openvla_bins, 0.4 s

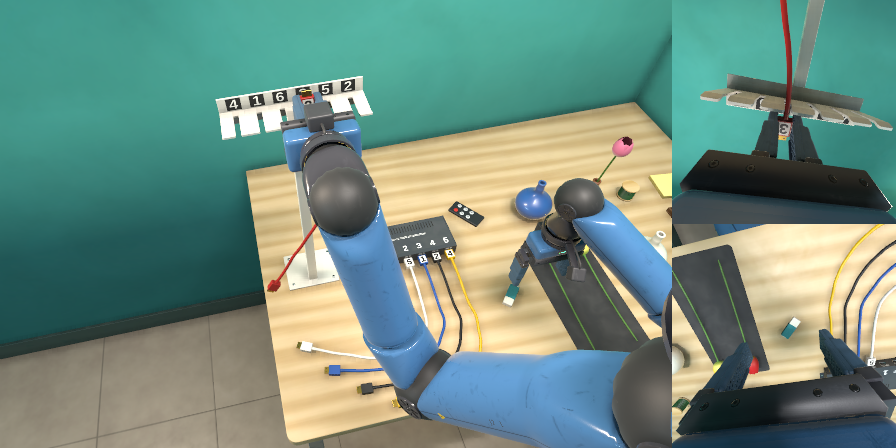R 412 98 997, 3 61 79, -98 19 -11, 94. L -40 -169 701, -22 -64 73, -97 19 -12, 19. Base. Camera 1739, -3 -61 -79

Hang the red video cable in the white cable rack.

128 128 128 128 128 128 255 126 124 139 128 128 128 0 128 128 128
